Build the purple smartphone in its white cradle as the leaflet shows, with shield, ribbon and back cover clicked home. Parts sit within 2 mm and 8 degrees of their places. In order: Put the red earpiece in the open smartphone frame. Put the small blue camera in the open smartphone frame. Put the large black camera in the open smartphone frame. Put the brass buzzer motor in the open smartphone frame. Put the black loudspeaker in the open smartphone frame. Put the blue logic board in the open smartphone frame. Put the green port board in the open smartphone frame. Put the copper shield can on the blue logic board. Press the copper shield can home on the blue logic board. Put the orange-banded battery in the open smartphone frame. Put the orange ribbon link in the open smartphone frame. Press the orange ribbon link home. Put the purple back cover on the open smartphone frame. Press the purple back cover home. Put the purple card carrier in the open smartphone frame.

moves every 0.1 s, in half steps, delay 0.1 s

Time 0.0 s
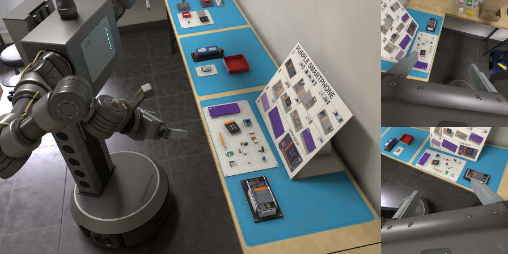C543 R477657419553565554573496432110e383640385 L472627535521566428403506478110e477606638

hold
R500496500 L500496500
R500486500e500486500 L500486500e500486500
R500472500e500472500 L500472500e500472500
R498458501e500460500 L498460501e500460500
R498448501e503454500 L498450501e497454500
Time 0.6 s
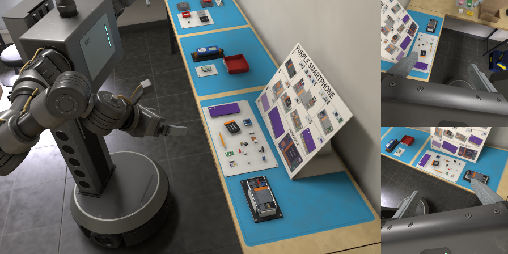C543 R477652419553565554573496432110e384635385 L472622535521566428403506478110e477601638

R500448500e503452500 L498448501e497452500
R500450500e503452500 L500450500e499452498
R500456500e500454500 L500454500e500456500
R500456500e500456500 L500456500e500458500
R500460500e500460500 L500460500e500458500
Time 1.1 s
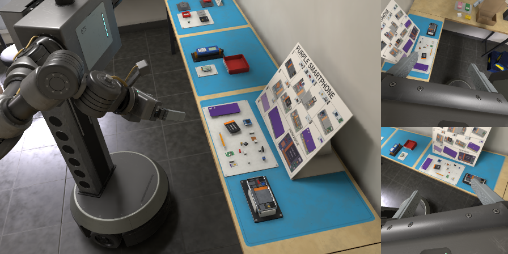C543 R477640419553565554573496432110e384623385 L472609535521566428403506478110e477589638

R498458501e500458500 L500458500e500458500
R500458500e500458500 L500458500e500458500
R500458500e500458500 L500458500e500458500
R501458502e500458500 L500458500e500458500
R500458500e500460500 L500460500e500460500
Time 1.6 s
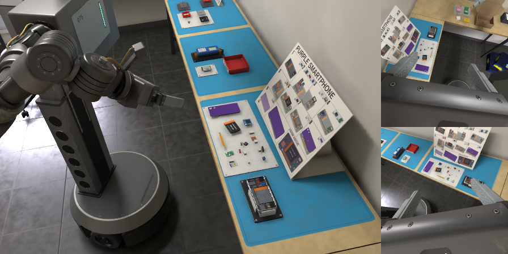C543 R477629419553565554573496432110e384613385 L472599535521566428403506478110e477578638

R500462500e500462500 L498462501e501462502
R500462500e499462498 L498462501e501460502
R498468501e496462498 L501468502e504462502
R498478501e494472499 L501480502e504474502
R500492500 L500492500
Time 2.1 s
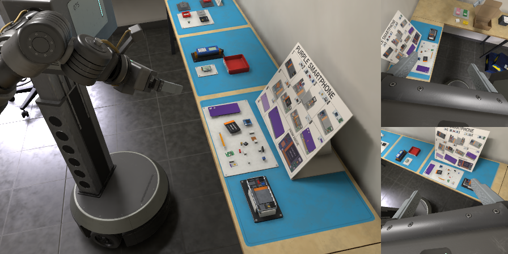C543 R476621419553565554573496432110e383603385 L472590535521566428403506478110e477569638

hold
hold
hold
hold
hold
B504500508
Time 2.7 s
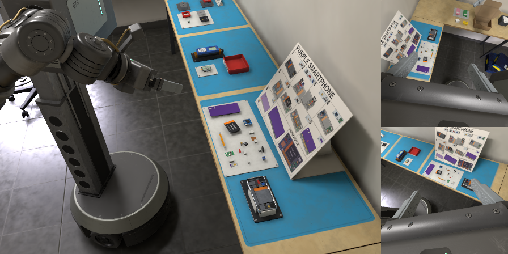C543 R477621419553565554573496432110e383603385 L472590535521566428403506478110e477569638

B513500524
R507500503 B523501542
L513504506 B530501555
R516504507 B533502559
L508502507 B530502555
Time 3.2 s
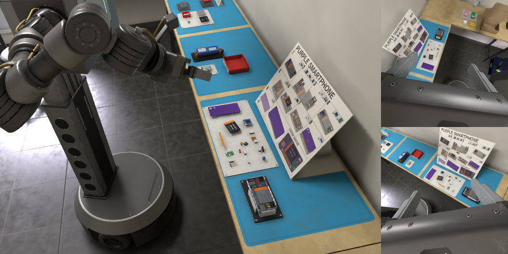C543 R503621432546565561582496442110e421603387 L482590546530566431407506465110e473569651

B523501543
B514500524
hold
R487496490 L490496491
hold
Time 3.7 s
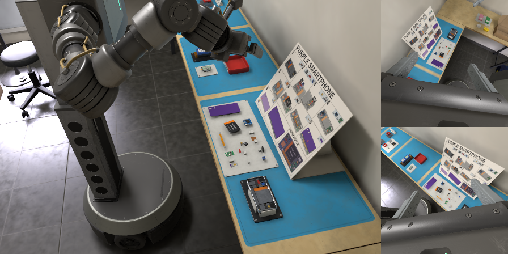C543 R523621446539565565587496452110e441603390 L491590558537566435411506455110e471569658

R500500500 L502500499
hold
hold
hold
hold
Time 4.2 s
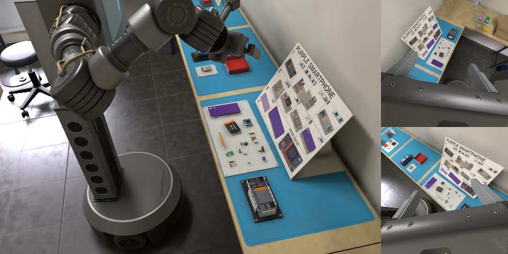C543 R523621446539565565587496451110e440603390 L491590557537566435411506455110e471569658

hold
hold
hold
R501502504
R504512505497504503500
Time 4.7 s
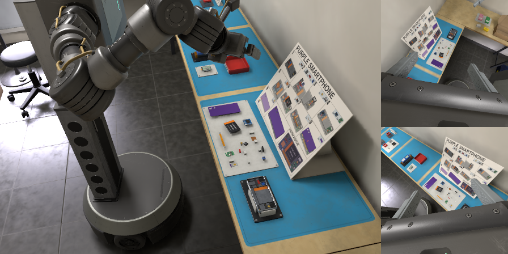C543 R523621445539565565587496451110e440603390 L490590557537566435411506455110e471569658

R510536509493510509500
R519564514487518516500
R526592522481524523500
R528612528477530524500e545500521
R526630533475538523500e550508523
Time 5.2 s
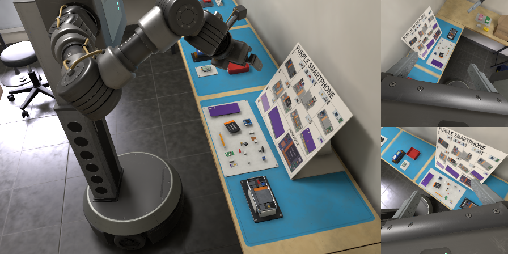C543 R527635449538576553580501440110e447604393 L490590557537566435411506455110e471569658

R518642536471542520500e556510527
R507648540474544515500e563518533
R497644542477544507500e564526537
R485638549481542501500e565534539
R474626553487538494500e561534540
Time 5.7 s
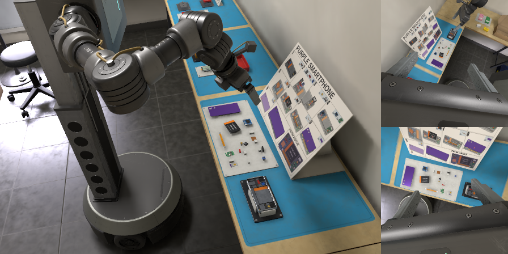C543 R529671459540589520553495415110e463609401 L490590557537566435411506455110e471569658

R464610557496534489500e557538542
R456592558503530486500e552538540
R448578559509526486500e546536540
R449560555514522486500
R453546549515516490500
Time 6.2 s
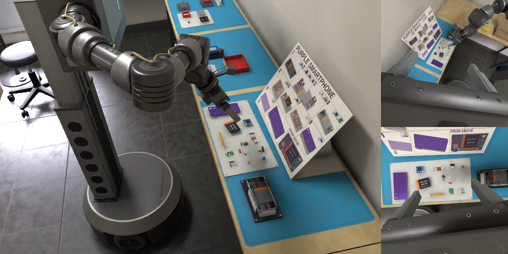C543 R519697473552585507528491404110e476619411 L490590557537566435411506455110e470570658

R458532540514512492500
R467522530513510495500
R479512517509506496500e507508512
R490504508e502500506
hold
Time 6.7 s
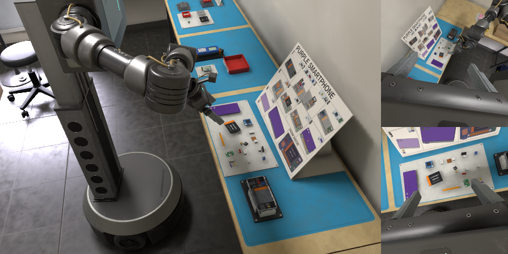C543 R511703481558581511518500402110e479624416 L490590557537566435411506455110e470569658

hold
hold
R500500500
R502498499
R503492497499500503500
R508496493499502509460
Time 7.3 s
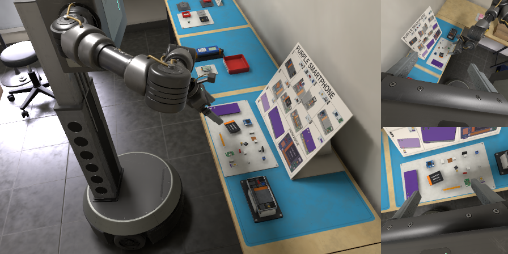C543 R511703481557581511518500402110e479623416 L490590557537566435411506455110e471569658

R518512486498504518460
R528534478497506525460
R536550471495506532460
R540562465495508536460
R542566464496508538460
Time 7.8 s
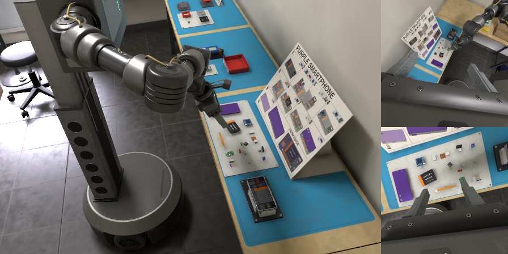C543 R518712475538592506513501401059e479624416 L490590557537566435411506455110e470569658

R540566465496508538467
R540568465496508538500
R539564467495508536500e537520554
R532558472495506532500e535520557
R524544480496504523500
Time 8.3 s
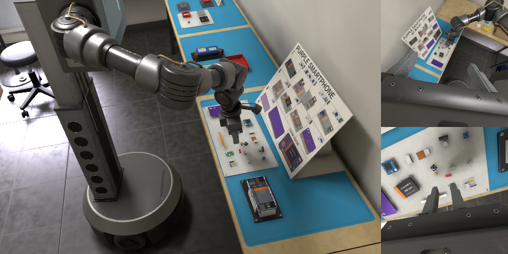C543 R528728467506600501507501400026e487630427 L490590557537566435411506455110e471569658

R514532486
R508520493498502505500
hold
hold
hold
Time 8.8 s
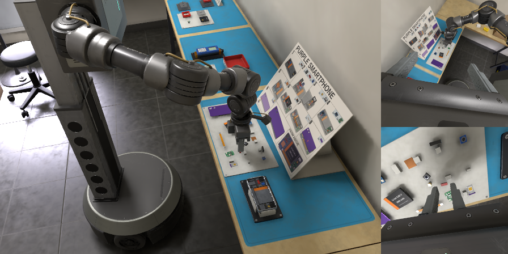C543 R530733465500600500505500400026e490633432 L490590557537566435411506455110e470569658

hold
R500506500
R500512500500498500500
R500518500
R500520500
R500518500
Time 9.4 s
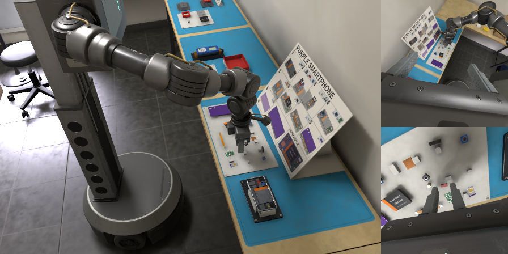C543 R530736465500600500506500400026e490635433 L490590557537566435411506455110e471569658

R501512502
R501508502
R500506500
hold
hold
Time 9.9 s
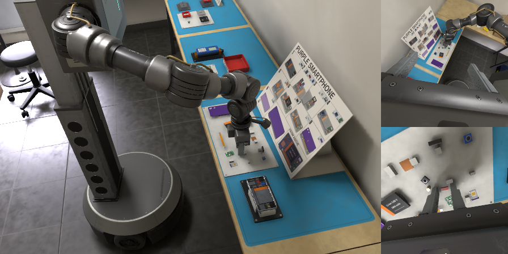C543 R530739465500600500506500400026e490636433 L490590557537566435411506455110e471569658

R500500500502500499487
hold
hold
R500498500
hold
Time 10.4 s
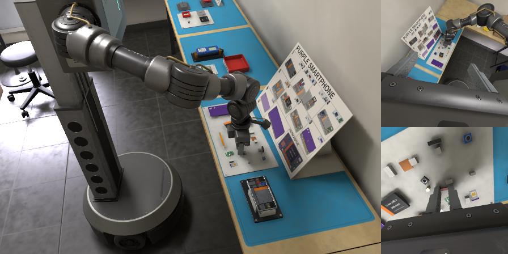C543 R530738465500600501506501400016e490636433 L490590557537566435411506455110e471569658

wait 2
R497500499
R496498500
R491498499
R489498500
R489500500
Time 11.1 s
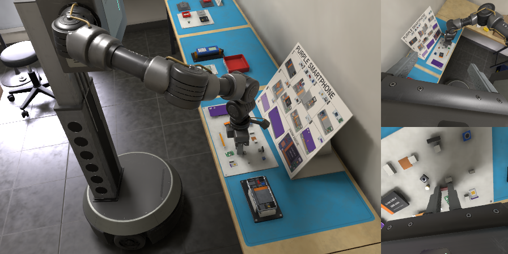C543 R529738465500600501506500400016e489636432 L490590557537566435411506455110e471569658

R493502498500500500509
hold
hold
hold
hold
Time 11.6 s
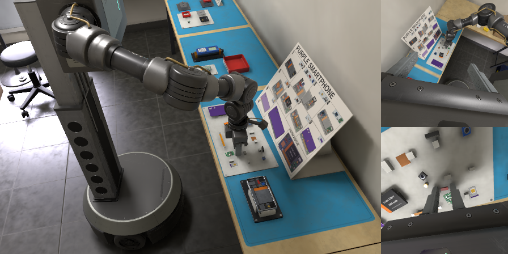C543 R528738465500600501506500400025e489636431 L490590557537566435411506455110e471569658

hold
R500500500499500503500
R503500501498500507500
R505500502499500509500
R507502502499500509500
R506502500499500509500
R504502500498498507500
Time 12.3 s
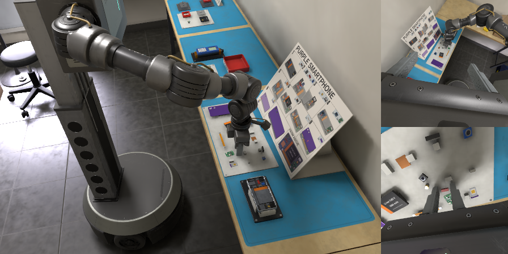C543 R529739465494600500506500400025e491637436 L490590557537566435411506455110e471569658

hold
R500502500499500503500
R500504500
R500504500500500500500
hold
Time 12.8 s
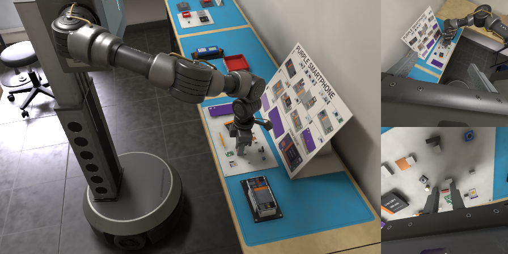C543 R529739465491600499507500400025e492637438 L490590557537566435411506455110e471569658

hold
hold
R500504500500500500489
hold
hold
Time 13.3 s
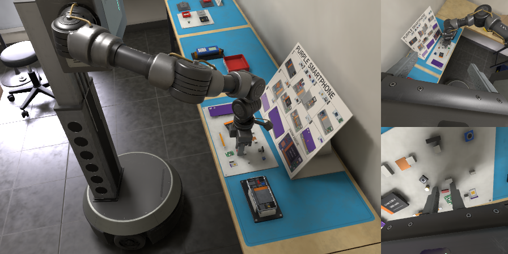C543 R529739465491600499507500400016e492637438 L490590557537566435411506455110e471569658

hold
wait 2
R500502500500500496500
R500498500501500491500
R500498500502498482500
R499496498503498475500
